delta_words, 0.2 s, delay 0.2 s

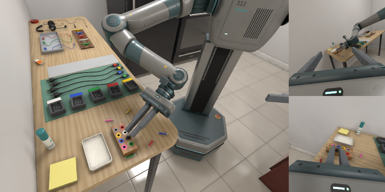R -20 463 305, -64 46 -62, -68 4 73, 16. L 400 299 268, -99 7 13, 14 8 99, 128. Camera 514, 4 69 73, 100 -6 0

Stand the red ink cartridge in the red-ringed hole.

R right 26 up 22 near 2 tipnear 16 cw 17 tipright 27 L right 0 tipaway 0
